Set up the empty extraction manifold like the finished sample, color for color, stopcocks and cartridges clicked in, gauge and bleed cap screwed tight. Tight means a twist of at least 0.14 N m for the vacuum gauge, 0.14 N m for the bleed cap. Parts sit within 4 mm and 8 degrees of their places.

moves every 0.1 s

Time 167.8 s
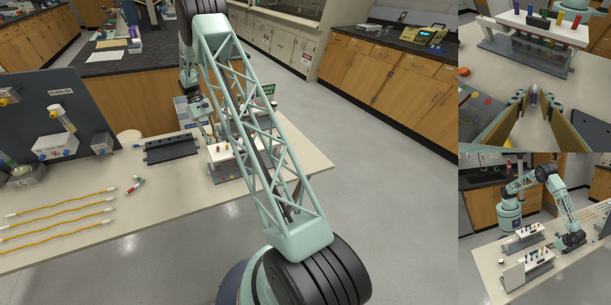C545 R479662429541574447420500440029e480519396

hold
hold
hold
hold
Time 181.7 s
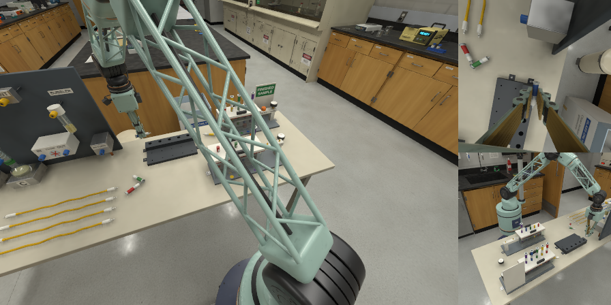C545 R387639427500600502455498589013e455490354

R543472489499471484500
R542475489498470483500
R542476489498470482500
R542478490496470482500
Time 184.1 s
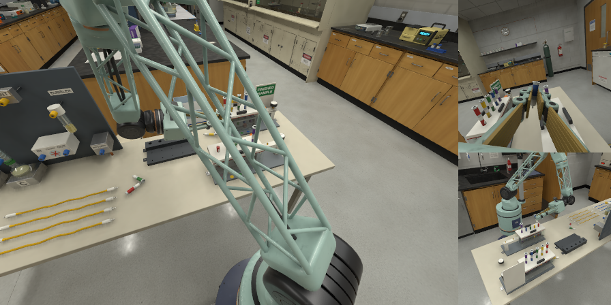C545 R496602401592517536529531410013e455480340

R549513489480499478500
R537520492485501483500
R520525495491502489500
R507524498495502495500
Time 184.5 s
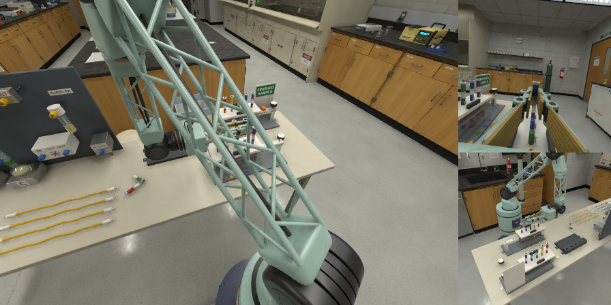C545 R512610397594500535535502406013e449494352

R502518499
R500509500
hold
hold
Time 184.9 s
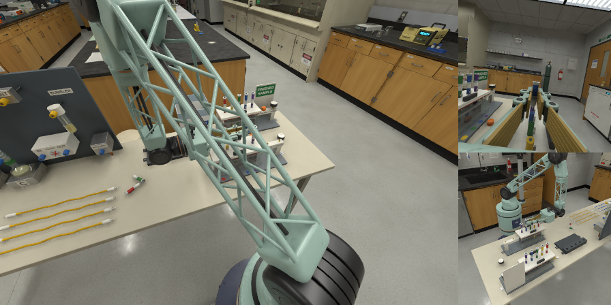C545 R513615397594499534534500406013e447498355

hold
hold
R500501500
R500503500
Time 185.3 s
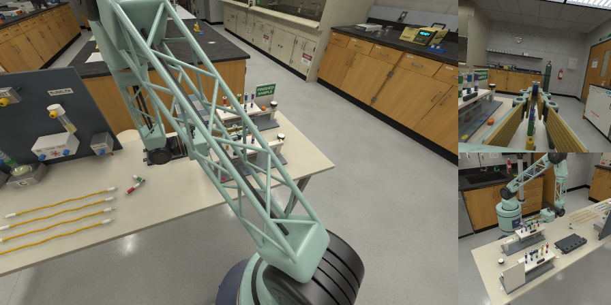C545 R513615397594500534534500406013e447498355

R500505500
R500506500
R500506500
R500506500
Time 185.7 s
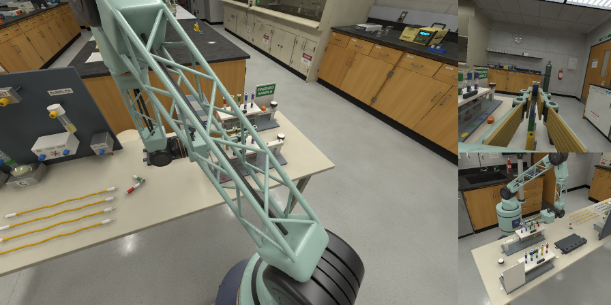C545 R513617397594500534534500406013e445500357

R500506500499500501500
R499506500
R499507500500500502500
R499507500
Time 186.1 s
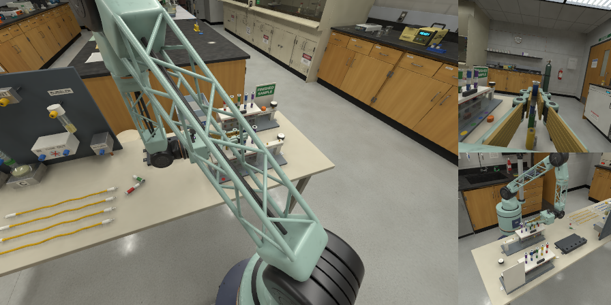C545 R513619397594500534534500406013e444502358

R499507500
R499508500
R499506500
hold
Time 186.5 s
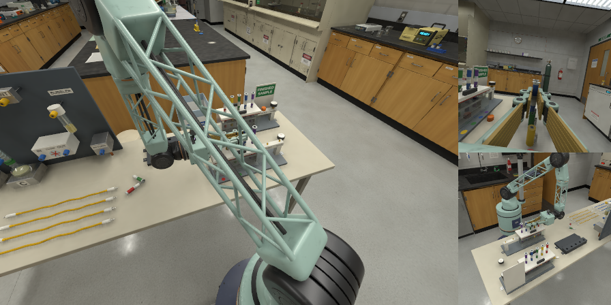C545 R513620397594499534534500406013e443504359

hold
R499502500
R499500500
hold
hold
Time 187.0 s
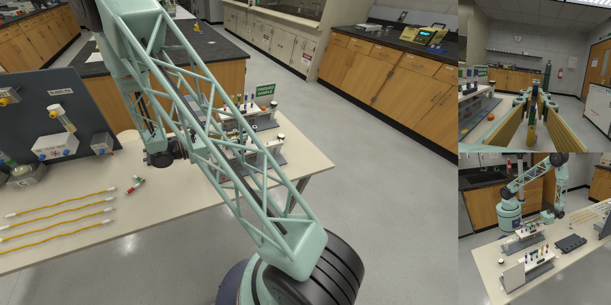C545 R513620397594501534534500406013e444503358

R498500500500500500510
R498500500500500500509
hold
hold
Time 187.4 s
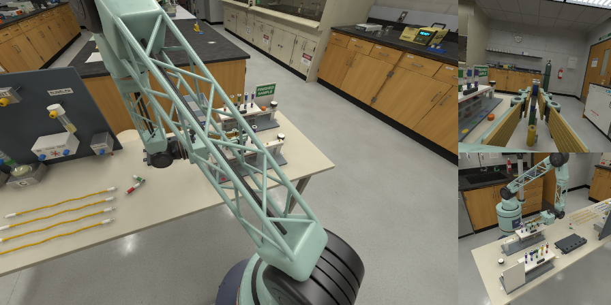C545 R512620397594500534534500406020e444503358

hold
hold
hold
hold
R490495496
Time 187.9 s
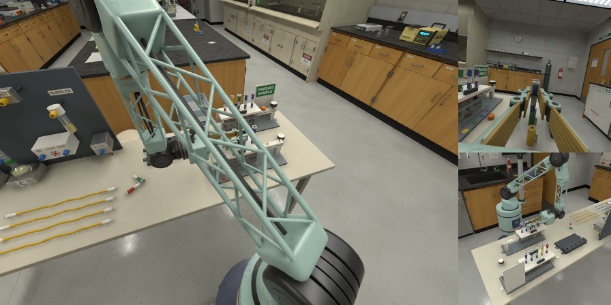C545 R512620397594501534534500406022e444503358

R477489492500500500507
R463484488500501503500
R454481488500503506500
R447484487501505512500
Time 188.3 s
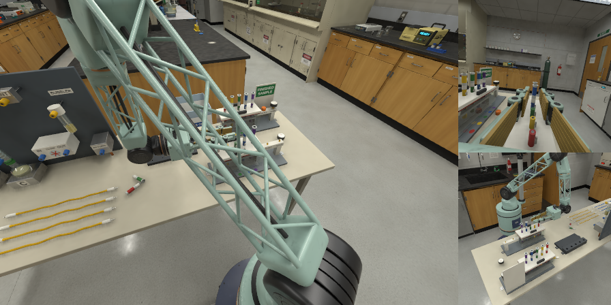C545 R495613392595507532531502405029e441496346

R442490489502507518500
R441495489502509522500
R441500490502510526500
R442503490502511527500
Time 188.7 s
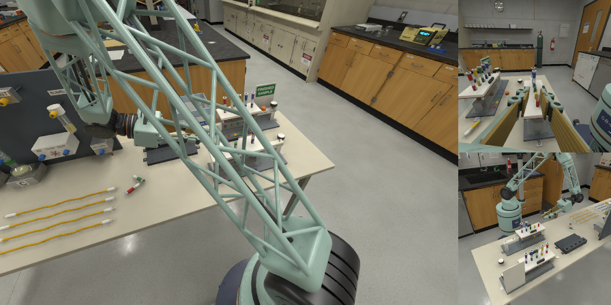C545 R469612387590538520516514402029e446483333

R441505490502511528500
R442508491502510528500
R444510491502510528500
R444513492502511529500
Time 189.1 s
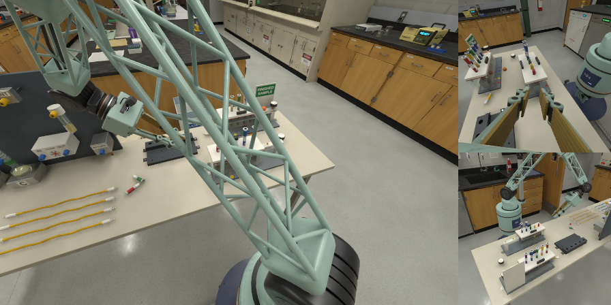C545 R447615383574566511497519402029e452475327

R444515492502511529500
R445517491502510530500
R447520491502510530500
R448522491501510531500
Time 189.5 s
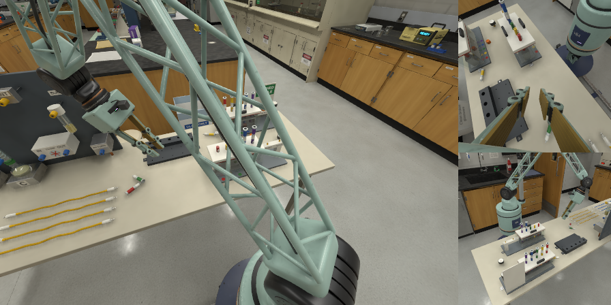C545 R420624378541591504473517405029e458470324

R448525492501510531500
R450528492502510530500
R453532492502510529500
R459538493501507524500
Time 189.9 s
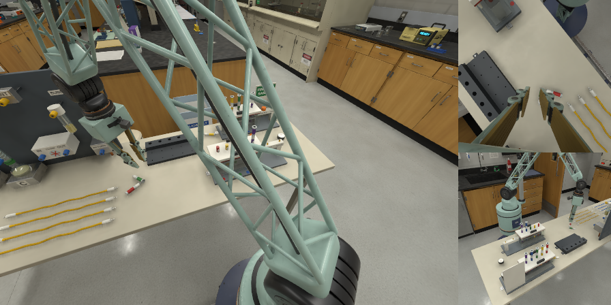C545 R399637374505600504455506411029e461468323

R466541496500505518500
R477538497500503511500
R490531499500501507500
R497523500
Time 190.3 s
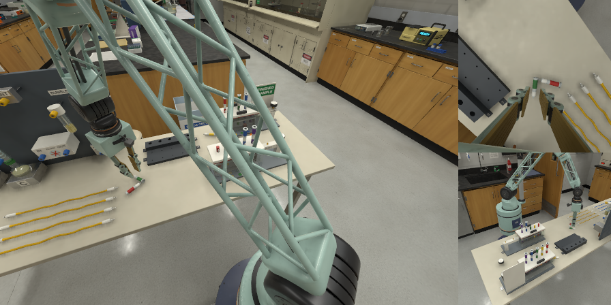C545 R391652373494600504452501412029e455474328

R500517501
R500508500
R500502500
hold
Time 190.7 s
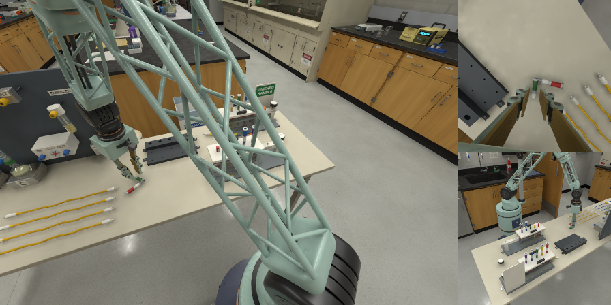C545 R391656373492600504452500412029e453476329

hold
hold
R501504500
R501508500
R500513500
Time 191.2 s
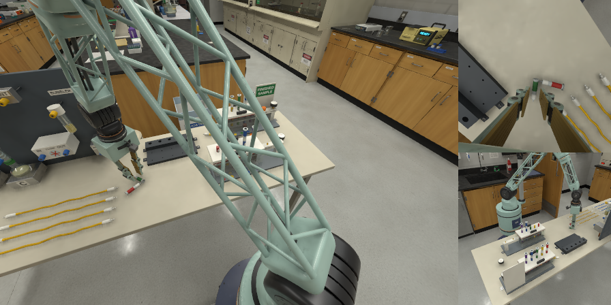C545 R391658373492600504452500412029e453476330

R500515500500499500500
R500514501
R500509501
R500504500
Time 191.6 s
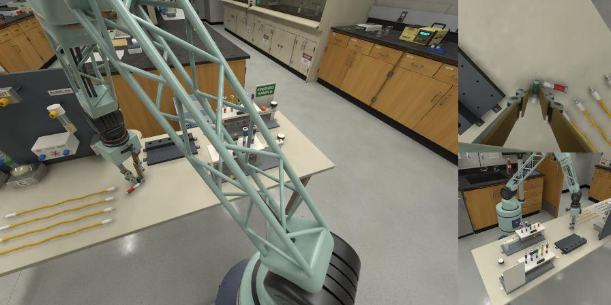C545 R391663374492600504453500412029e450480332

hold
hold
R500501500500500500471
hold
hold
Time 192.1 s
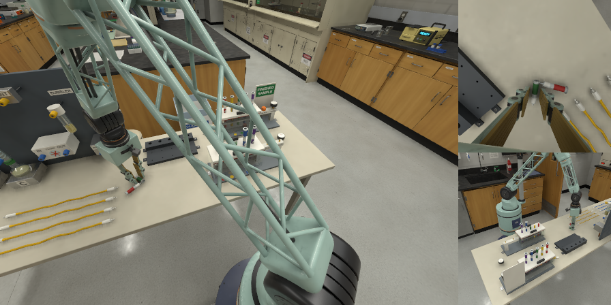C545 R391663374492600504453500412025e450480332

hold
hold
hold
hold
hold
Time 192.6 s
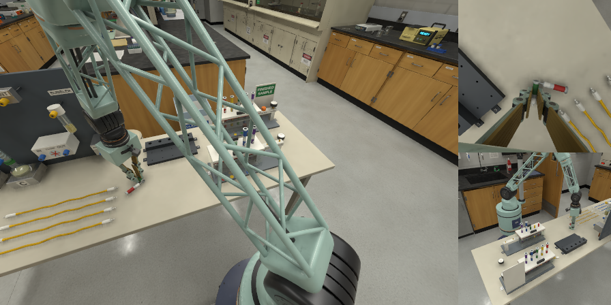C545 R391663374492600504453500412013e450480333

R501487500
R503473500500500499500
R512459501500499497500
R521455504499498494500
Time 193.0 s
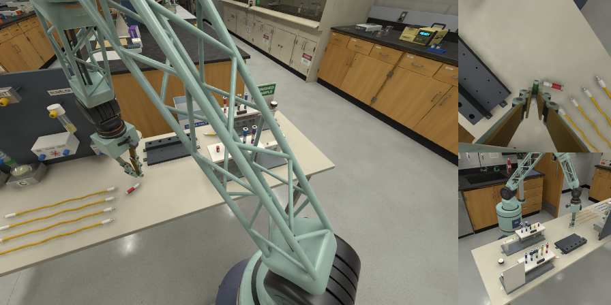C545 R394650374494600505454501411014e456474328

R532453506497497488500
R540457508495496482500
R544462510495494477500
R546464510495493474500
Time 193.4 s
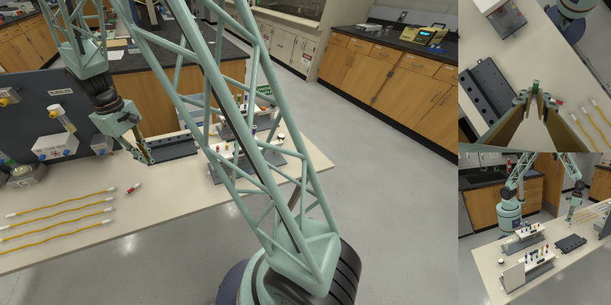C545 R412632377516599499461505408013e465467326

R548467510495493472500
R550470511495493472500
R551473511495493472500
R551474510495492472500
